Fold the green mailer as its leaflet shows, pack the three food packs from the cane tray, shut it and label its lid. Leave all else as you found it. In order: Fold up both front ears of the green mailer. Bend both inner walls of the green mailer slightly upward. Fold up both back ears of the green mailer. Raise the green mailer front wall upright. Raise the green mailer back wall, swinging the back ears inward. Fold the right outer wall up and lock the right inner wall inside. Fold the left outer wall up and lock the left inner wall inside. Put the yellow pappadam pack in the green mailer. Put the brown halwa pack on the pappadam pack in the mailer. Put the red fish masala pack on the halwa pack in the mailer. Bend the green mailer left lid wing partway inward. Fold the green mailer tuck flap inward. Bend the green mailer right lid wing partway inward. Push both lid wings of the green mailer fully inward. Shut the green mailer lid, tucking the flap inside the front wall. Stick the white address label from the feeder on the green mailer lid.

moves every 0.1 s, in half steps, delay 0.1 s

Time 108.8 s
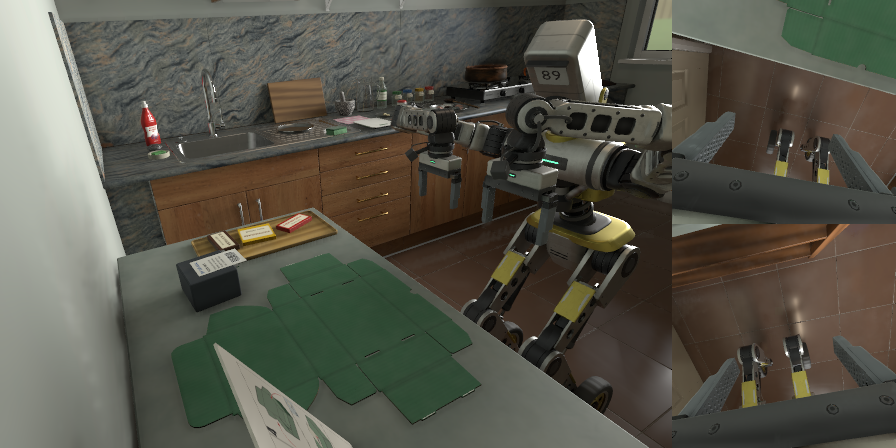C525 R562609513500600500449500586110e550565583 L577590425500600500449500586110e648548425

hold
R500496500 L500496500
R500486500e500486500 L500486500e500486500
R500474500e500472500 L500474500e500472500
R500462500e500462500 L500462500e500462500
R500454500e500458500 L500454500e500458502
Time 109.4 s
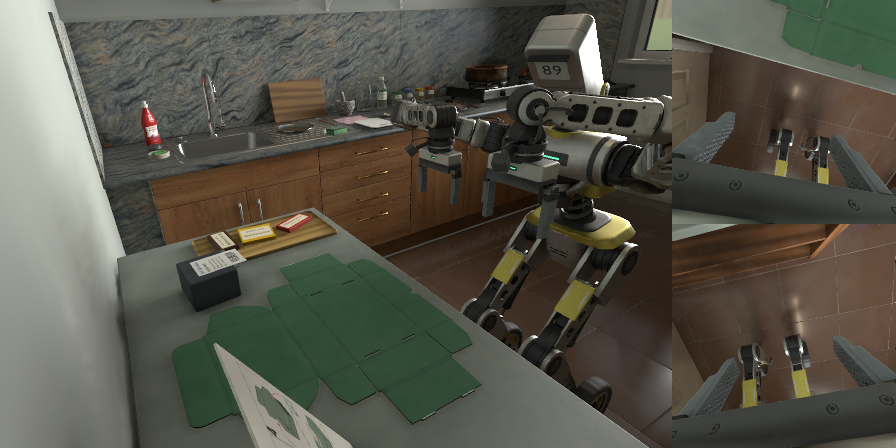C525 R562604513500600500449500586110e550560583 L577585425500600500449500586110e648543425

R500448500e502454500 L500448500e498456502
R500454500e500458500 L500454500e500458500
R500456500e500458500 L500456500e500458500
R500460500e500458500 L500460500e500458500
R500460500e500458500 L500460500e500458500
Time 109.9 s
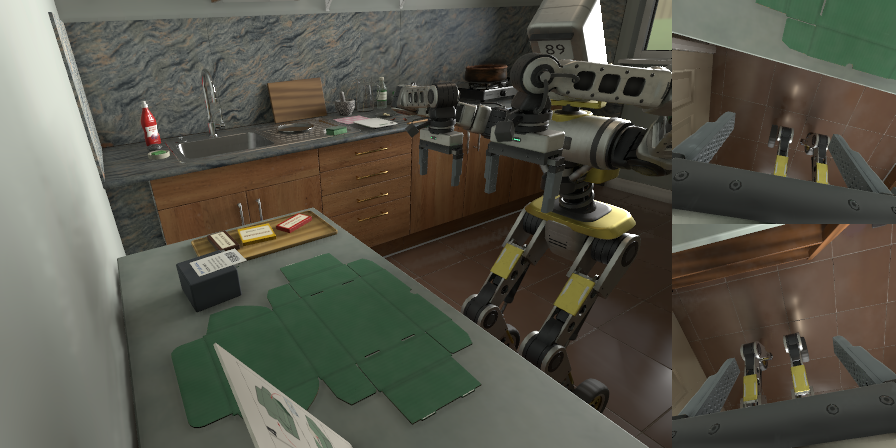C525 R562591513500600500449500586110e550548583 L577572425500600500449500586110e648531425

R500460500e500460500 L500460500e500458500
R500460500e500460500 L500460500e500460500
R500462500e500460500 L500460500e500460500
R500460500e500460500 L500460500e500460500
R500460500e500460500 L500460500e500460500
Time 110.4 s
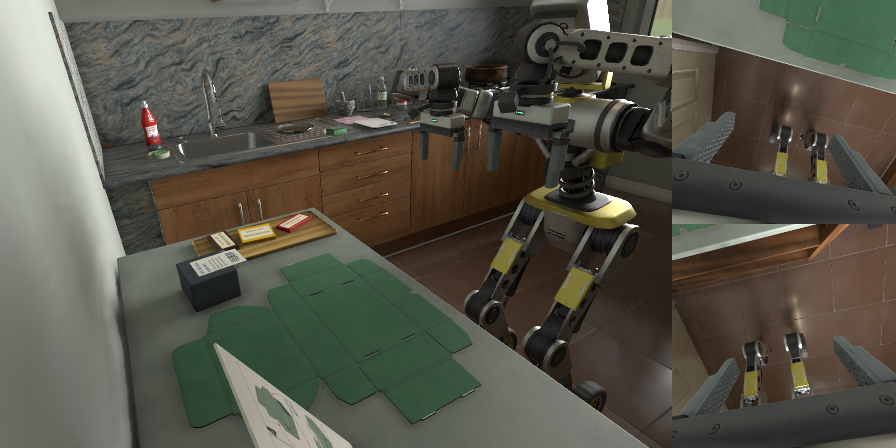C525 R562580513500600500449500586110e550537583 L577561425500600500449500586110e648520425

R500462500e500460500 L500462500e500460500
R500462500e500460500 L500462500e500460498
R500466500e498462500 L500468500e502462498
R500478500e498472500 L500478500e501470496
hold
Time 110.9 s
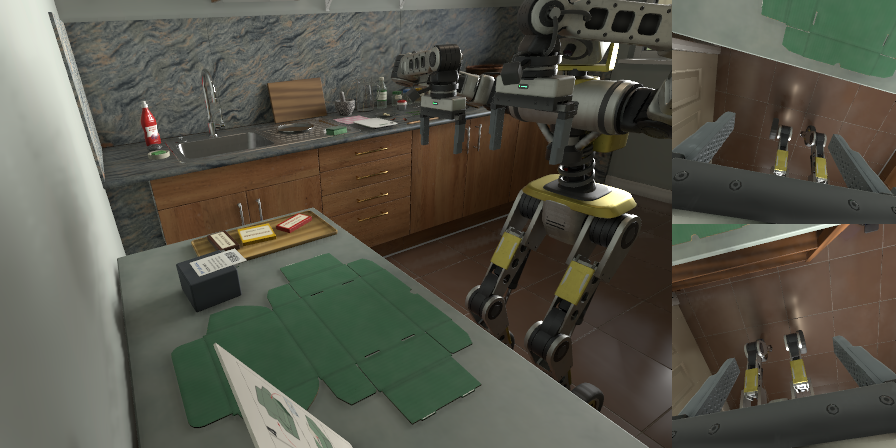C525 R562571513500600500449500586110e550527583 L577552425500600500449500586110e648510425

hold
hold
hold
hold
B500500502
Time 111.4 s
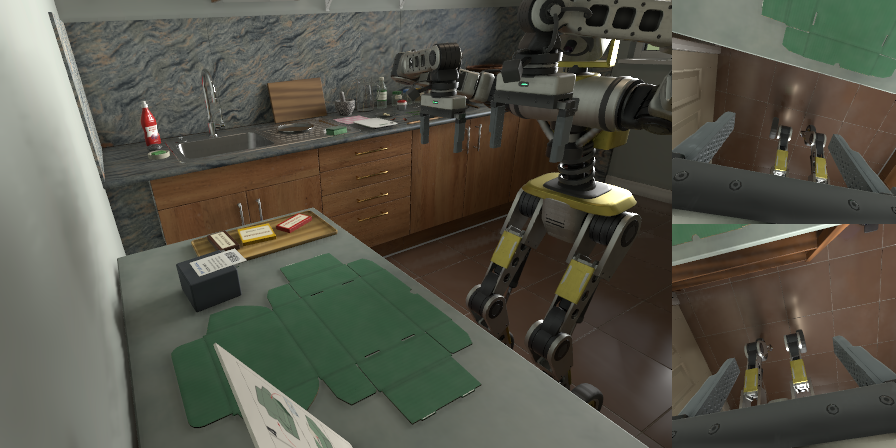C525 R562571513500600500449500586110e550527583 L577552425500600500449500586110e648510424

B503500511
B506500524
B508500530
B506500523
B505500510
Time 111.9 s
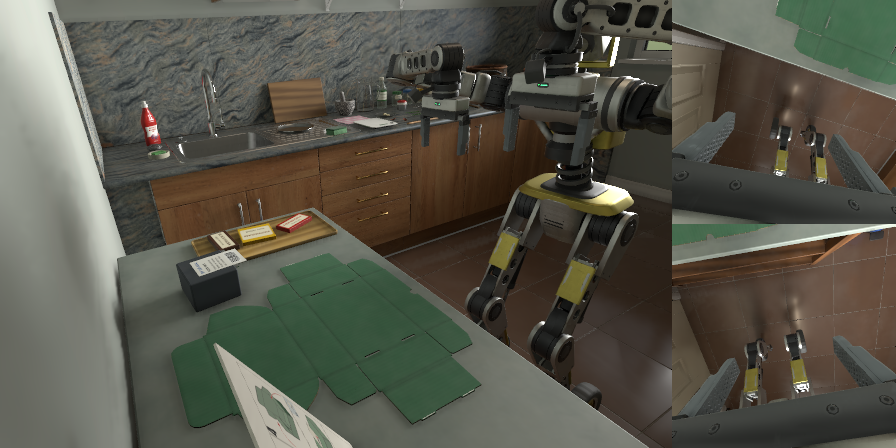C525 R562571504500600500443500582110e544527574 L583552417500600500443500582110e654510422

B511500501
B523500499
B536500499
B547500500
B555500500
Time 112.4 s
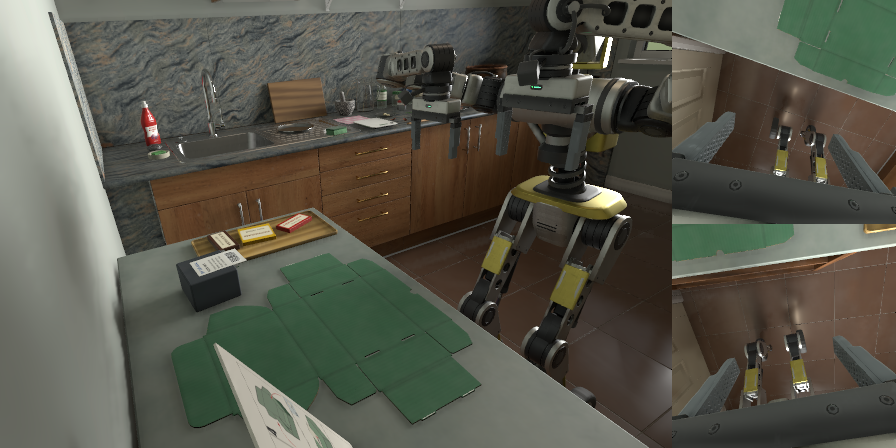C525 R550571496500600500443500582110e533527566 L572552409500600500443500582110e642510414

B561500501
B564500501
B564500501
B561500500
B555500500
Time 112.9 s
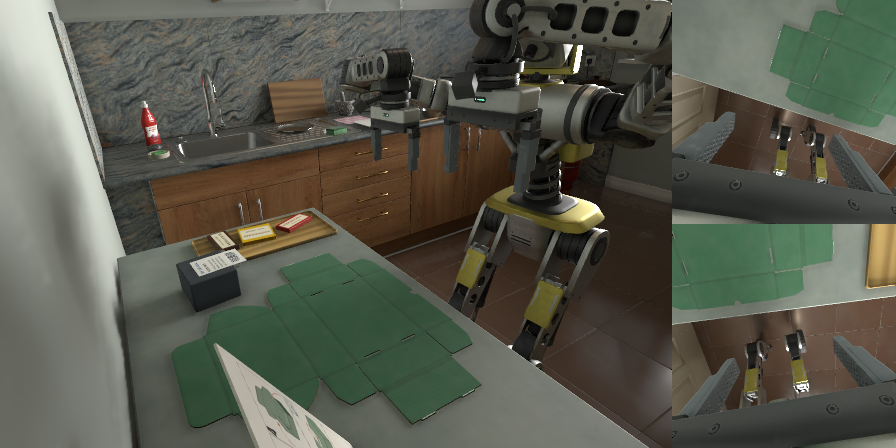C525 R522571477500600500443500582110e505527546 L544552390500600500442500582110e615510395

B546500500
B535500500
B523500500
B511500501
B503500504
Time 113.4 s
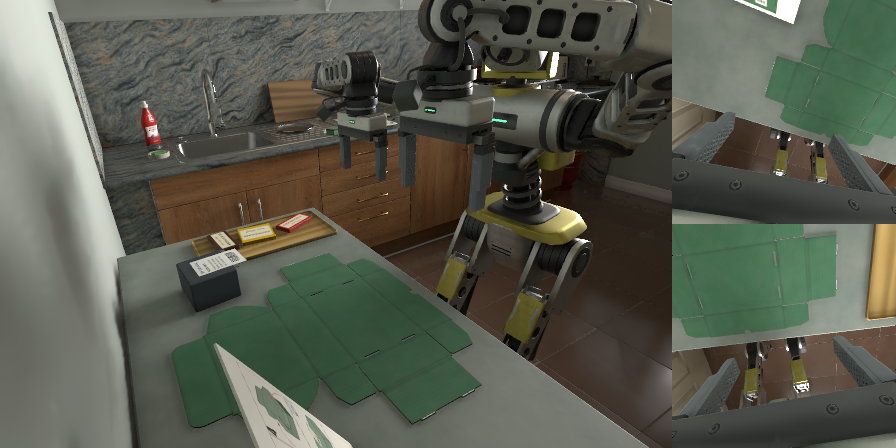C525 R508571467500600500442500582110e491527536 L530552380500600500442500582110e601510385

B501500509
B502500509
hold
hold
hold
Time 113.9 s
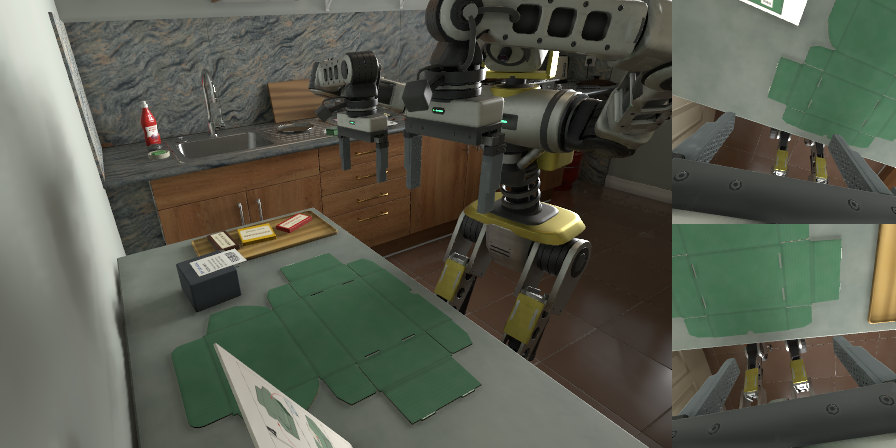C525 R509571465500600500441500581110e490527534 L532552378500600500441500581110e603510385

hold
hold
L510542516500502502489
L518582533502504502478
L523602538504506501500e531530473
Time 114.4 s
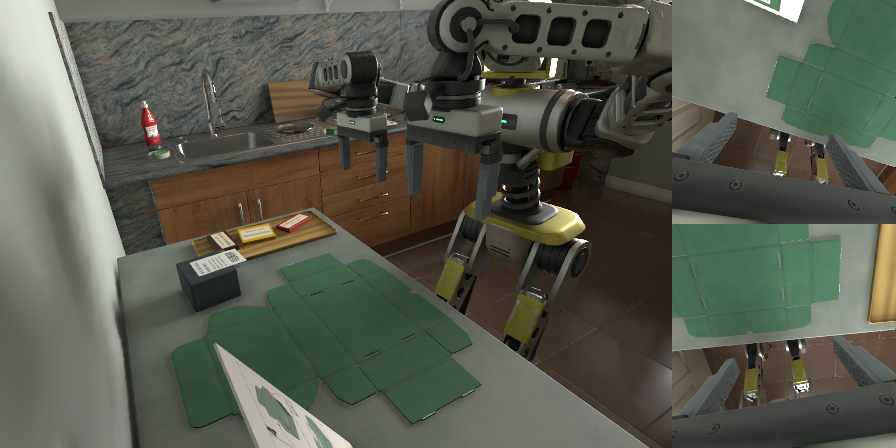C525 R509571465500600500441500581110e490527534 L534561382499600501442499581088e606513382

L521600540504506501489e526528478
L523598540502506502500e522530479
L523598540503506503489e517530482
L521598540503506503500
L521600540504506501489
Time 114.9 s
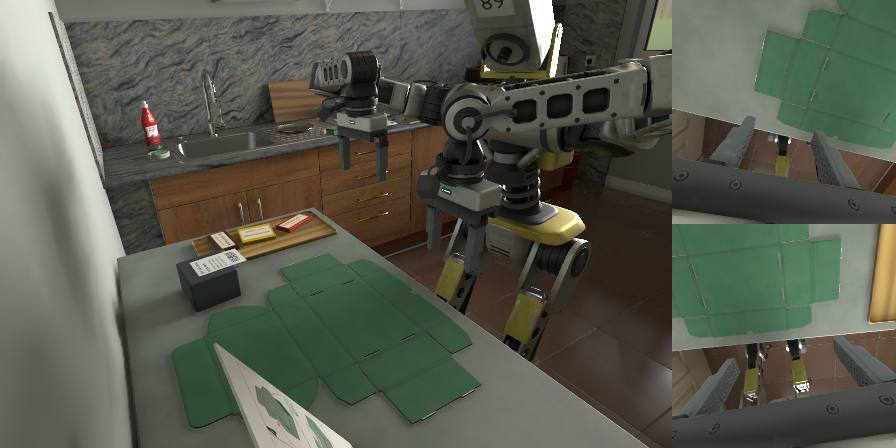C525 R509571465500600500441500581110e490527534 L540588392498600503447496585066e611521377

L521598538504506501500
L523598538502504502489
L523598540503504503500e494534491
L521592538503506503500e489530494
L513556524502504502500
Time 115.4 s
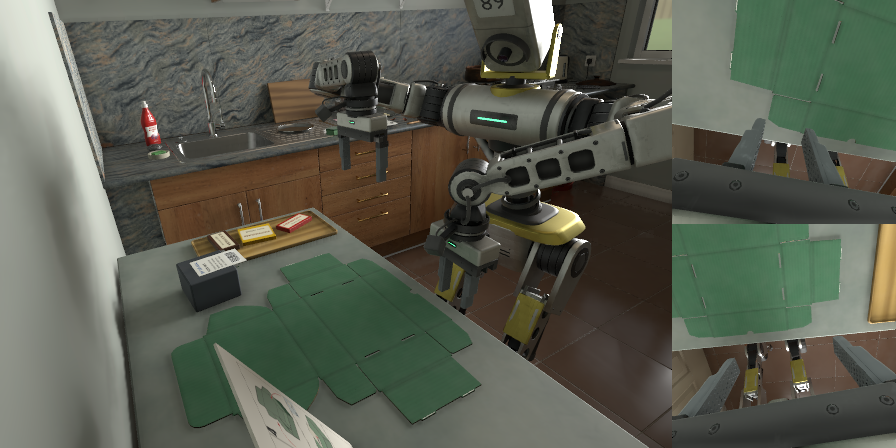C525 R509571465500600500441500581110e490527534 L546614403496600506451493587044e609530374

L504520507
L500500500
hold
hold
R502500500500502498500
R509502496497504495500
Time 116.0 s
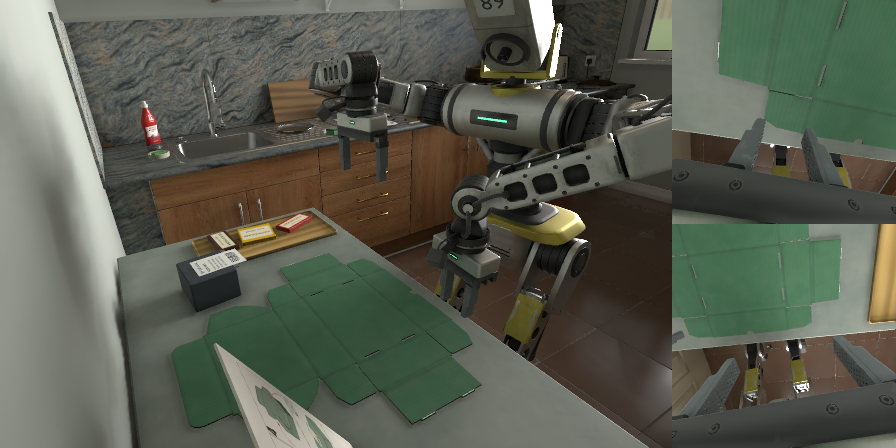C525 R509571465500600500441500581110e490527534 L547616404496600507452492587044e609531374

R519504492495508489500
R530504487494512483500e498504502
R539504483491518477500e499504504
R549502479489524470500e498508509
R558500475489528461500e497512507
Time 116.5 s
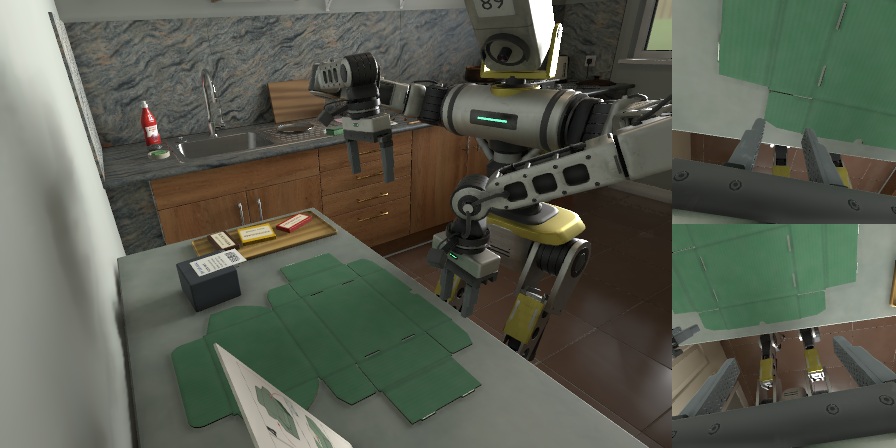C525 R516572461515599493452513587110e489529534 L547616404496600507451492587044e609531374

R565494471490534455500e497512507
R570484466493540450500e497514505
R572472464496546444500e496518509
R571462460500550434500e496518511
R566448455504556427500e497516513
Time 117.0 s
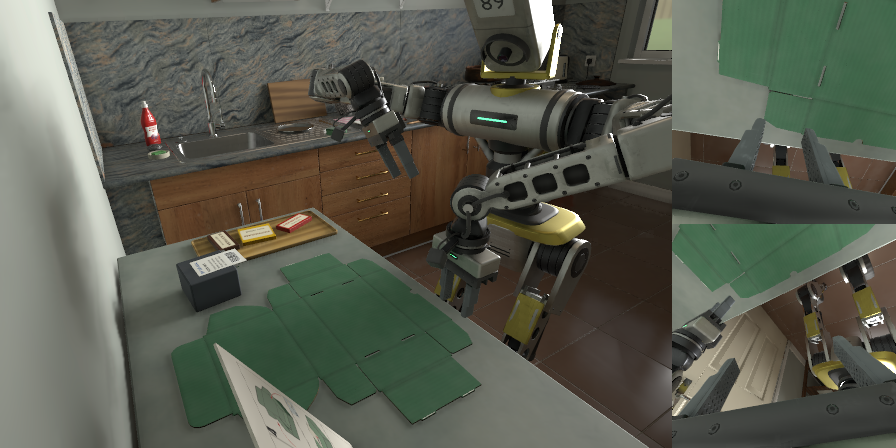C525 R534568453551582475497531595110e489532536 L547616404496600507451492587044e609532374

R555436451511560420500e497520513
R539428446515562413500e497524513
R520422442522564407500e497524513
R497418441529564401500e497524515
R473422441534564394500e498526517
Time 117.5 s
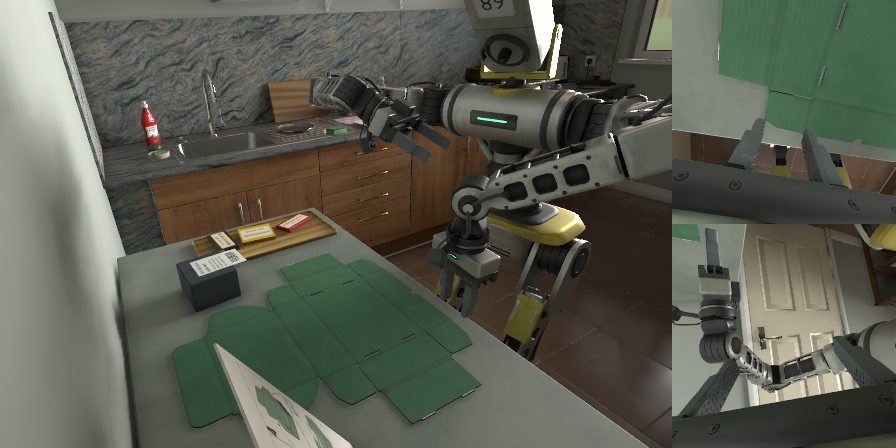C525 R545549438575535444562491578110e488538539 L547616404496600507451492587044e609532374

R446434440539564389500e498526519
R422450442542564384500e500522516
R400474448545562381500e500524518
R386502458547560379500
R379528469545560377500 L500500500
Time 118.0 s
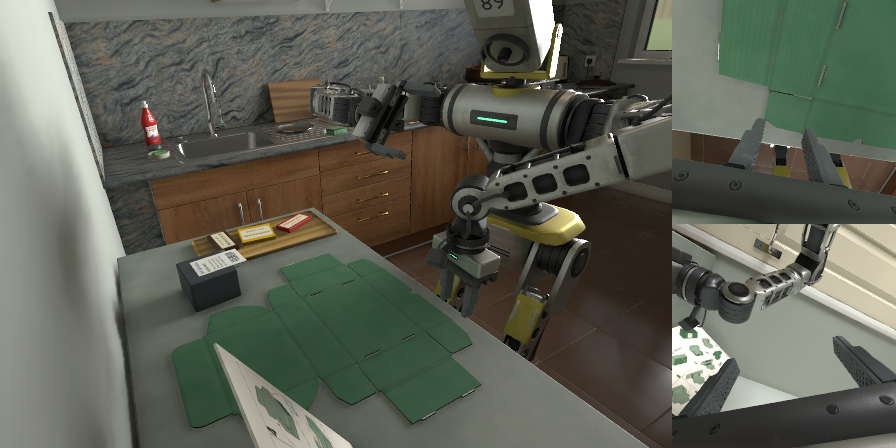C525 R526536423545496411535409522110e488543544 L547616404496600507451492587044e609532374

R378558484545562377500
R381586500545562379500
R393608517544562384500
R412624536543564388500e503516516
R432634554544566394500
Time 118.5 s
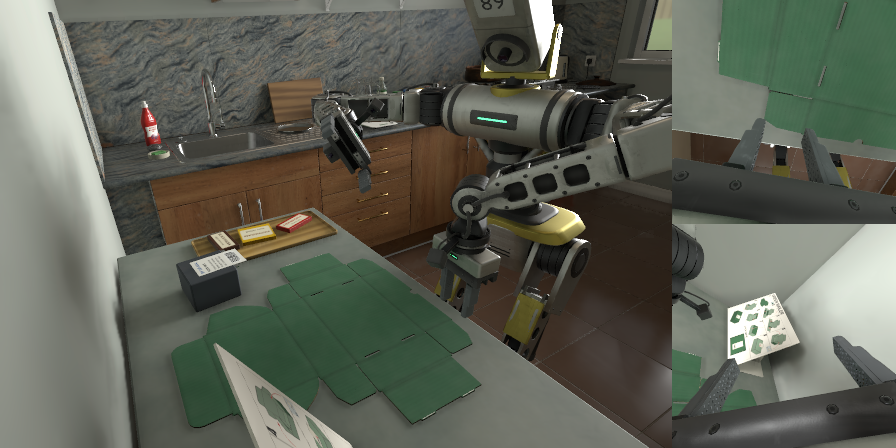C525 R495557423491517402432427493110e488550549 L547616404496600507451492587044e609531374

R454638568544566402500
R475636579544564410500
R493626590543564419500
R509614596544560429500
R524600599543556437500
